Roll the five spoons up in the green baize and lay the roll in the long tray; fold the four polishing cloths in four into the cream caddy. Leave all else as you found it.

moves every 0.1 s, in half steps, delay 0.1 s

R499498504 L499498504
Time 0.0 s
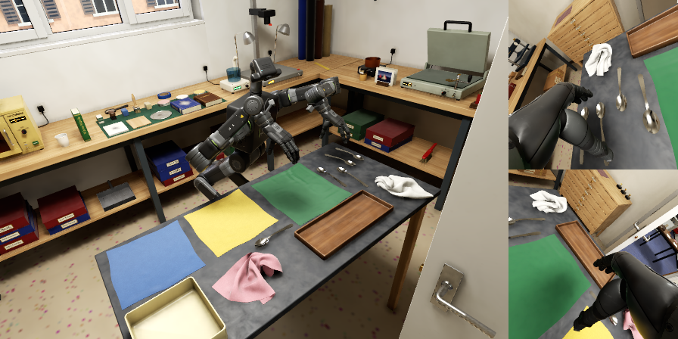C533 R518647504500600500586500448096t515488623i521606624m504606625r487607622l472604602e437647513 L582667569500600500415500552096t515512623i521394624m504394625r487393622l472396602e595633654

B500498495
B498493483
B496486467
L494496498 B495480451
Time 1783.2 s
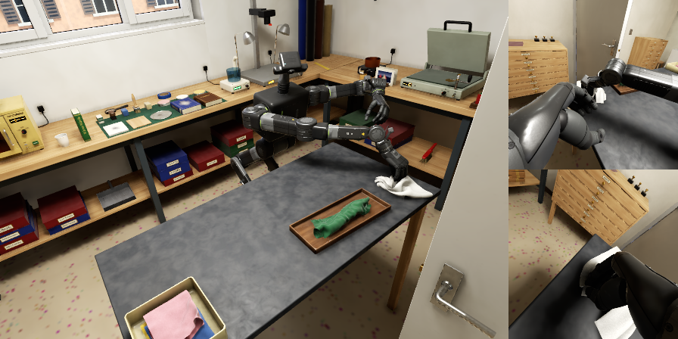C533 R647700533507600503570497429000t516541623i523554625m505554624r487552622l472553610e551654573 L633657594442570457456517588038t515480624i521427625m504427625r488426622l472425609e656657710

Ri495484493m500492497
Ri493489495m500491497
R496506500
Rt506526486i497486493r500499500l500499500
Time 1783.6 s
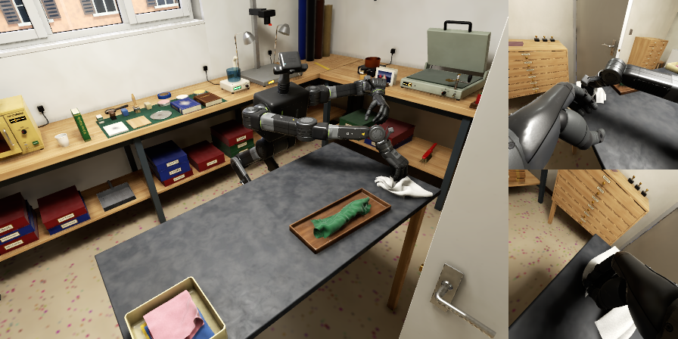C533 R647700533507600503570497429000t513545621i523551624m504554624r487550622l473552610e551654573 L633657594442570457456517588038t515480624i521427625m504427625r488426622l472425609e656657710

hold
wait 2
R496500500500500500500
R493500502
R491494501
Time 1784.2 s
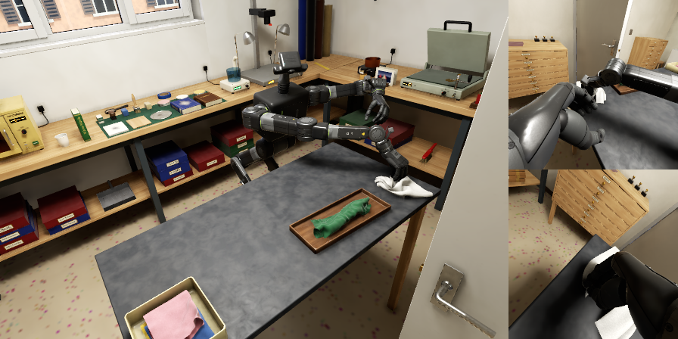C533 R647700533507600503570497429000t513545622i524550624m503554624r487549622l473551610e550654572 L633657594442570457456517588038t515480624i521427625m504427625r488426622l472425609e656657710

R491486501499500497500m501490496
R490476503497500497500
R488468504495500496500
R485460505494502493500
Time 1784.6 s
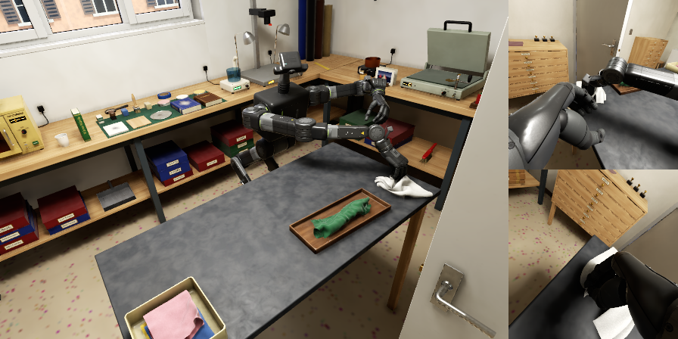C533 R646697533508600501570495429000t513545622i524551624m503554625r487549622l473551610e547652568 L633657594442570457456517588038t515480624i521427625m504427625r488426622l472425609e656657710

R485458507492502493500
R485458507491500495500
R486464508493500495500 L497498501
R489472507495500496500
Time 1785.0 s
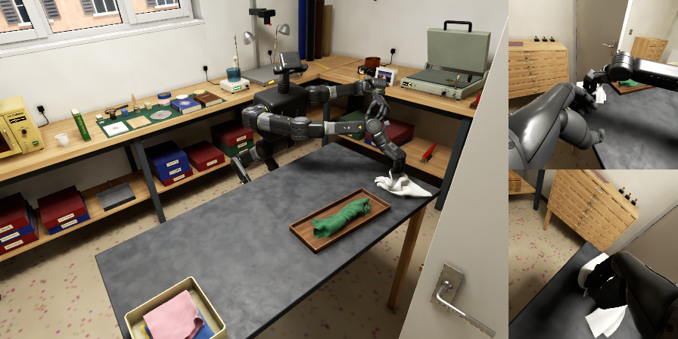C533 R644690534512599496570489429000t513545622i524551624m503554625r487549622l473551610e541648563 L633657594442570457456517588038t515480624i521427625m504427625r488426622l472425609e656656710

R490480503
R495490502
hold
hold
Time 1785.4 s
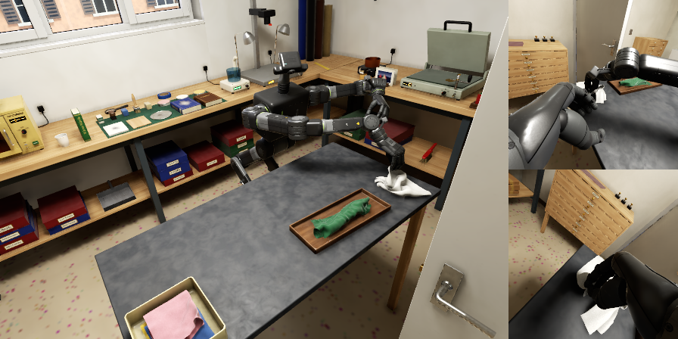C533 R643687534513599494569487429000t513545622i524551624m503554625r487549622l473551610e540646562 L633657594442570457456517588038t515480624i521427625m504427625r488426622l472425609e656657710

hold
hold
R495488502498500499500
R492478503497500497500
R490460503494500493500e488476493
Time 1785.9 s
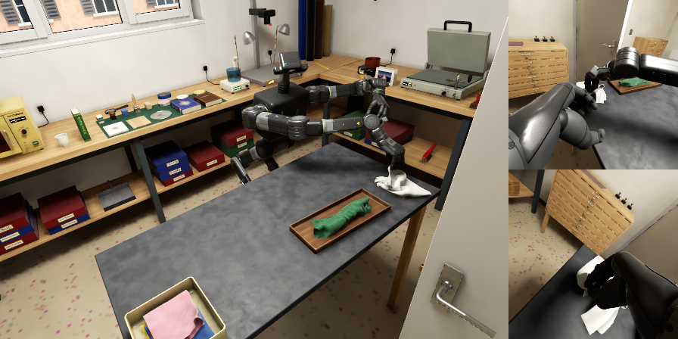C533 R643686535513599494569486429000t513545622i524551624m503554625r487549622l473551610e539645562 L633657594442570457456517588038t515480624i521427625m504427625r488426622l472425609e656657710

R489446502492502493500
R485430505490502492500
R485420507490502492500
R483414506488502491500
